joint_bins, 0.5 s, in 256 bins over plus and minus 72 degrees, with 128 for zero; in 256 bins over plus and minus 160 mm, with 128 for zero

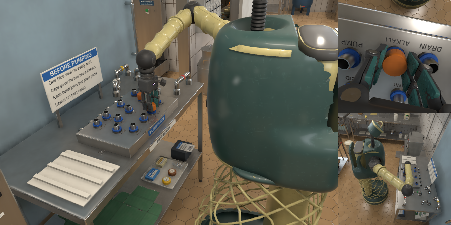R joints 104 55 69 137 89 78 97, 502 -173 87, 0 0 -100, 29 96 0, 38. Torso joints 629. Base. Camera 51 925 750, 27 -81 -51, -96 -28 -6

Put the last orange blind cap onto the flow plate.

128 128 128 128 128 128 185 117 128 128 128 128
